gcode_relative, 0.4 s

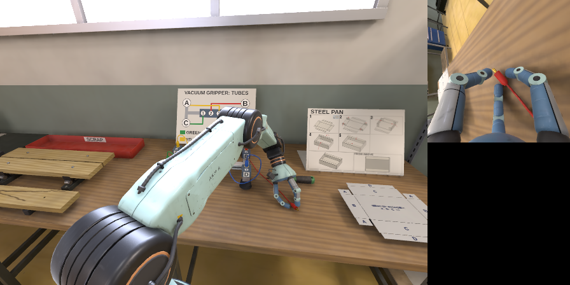R 430 -364 20, -67 -33 -67, 60 30 -74, 28, tips 0 -22 147, 19 11 146, -20 11 146. Base. Camera -146 -159 578, 87 14 -47, 14 -99 -3

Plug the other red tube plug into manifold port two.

G91 G1 X-0.3 Y-0.2 Z-3.2 A0.0 B0.0 C0.0 S28.2
M100 (index) 0.0 0.6 1.0
M100 (middle) 1.3 2.5 1.2
